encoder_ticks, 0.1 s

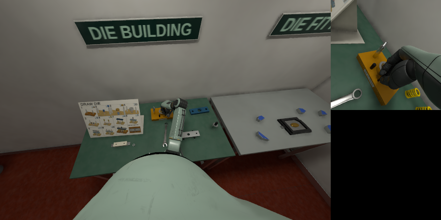R joints 18 20 90 31 -84 -48, 666 -66 78, 5 3 -100, 83 55 6, 3, tips 20 45 149, 31 65 150, 9 69 150, -14 52 67. Torso joints 723. Base. Head -6 52. Camera 105 -8 846, 61 -6 -79, -10 -99 0
2253,2277,3072,2397,1097,1504,3,20,45,149,31,65,150,9,69,150,-14,52,67,723,0,0,2048,1982,2640

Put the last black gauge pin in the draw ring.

2253,2276,3065,2398,1105,1500,0,21,56,146,30,61,148,8,63,147,-14,52,67,723,0,0,2048,1982,2640
